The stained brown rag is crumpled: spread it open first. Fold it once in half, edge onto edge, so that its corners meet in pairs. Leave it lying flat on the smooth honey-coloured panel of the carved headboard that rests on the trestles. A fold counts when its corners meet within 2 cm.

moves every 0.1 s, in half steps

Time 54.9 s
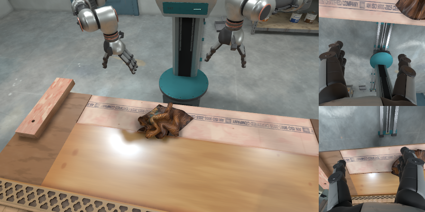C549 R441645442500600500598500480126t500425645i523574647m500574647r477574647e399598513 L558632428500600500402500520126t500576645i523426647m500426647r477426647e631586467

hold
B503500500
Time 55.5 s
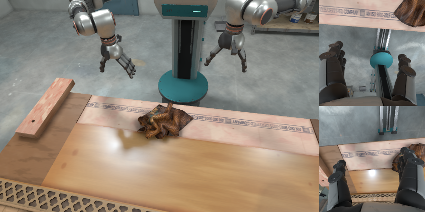C549 R439645432500600500598500480126t500425645i523574647m500574647r477574647e397598504 L556632418500600500402500520126t500576645i523426647m500426647r477426647e629586459

B550501500
B556501500
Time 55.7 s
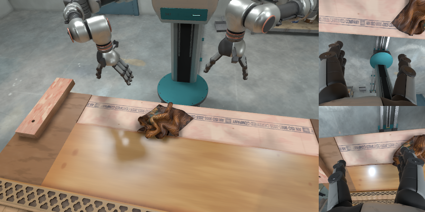C549 R436645420500600500598500480126t500425645i523574647m500574647r477574647e395598494 L554632407500600500402500520126t500576645i523426647m500426647r477426647e627586448

B561500500
B564500500
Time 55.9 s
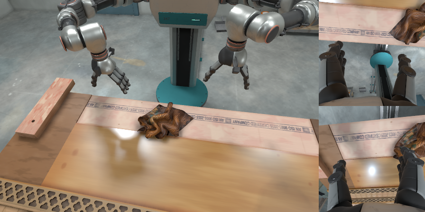C549 R434645407500600500598500480126t500425645i523574647m500574647r477574647e392598481 L551632393500600500402500520126t500576645i523426647m500426647r477426647e624586435

B566500499
B566500499
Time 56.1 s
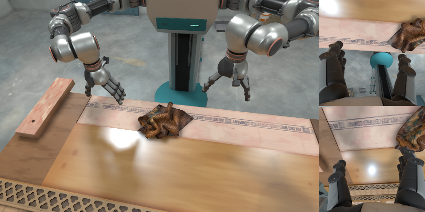C549 R430645392500600500598500479126t500425645i523574647m500574647r477574647e389598467 L548632378500600500402500521126t500576645i523426647m500426647r477426647e621586421

B564501500
B560501500
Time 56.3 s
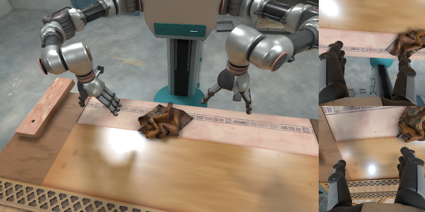C549 R428646378500600500598500479126t500425645i523574647m500574647r477574647e386598453 L545632365500600500402500521126t500576645i523426647m500426647r477426647e618586407

B555500500
B549500500
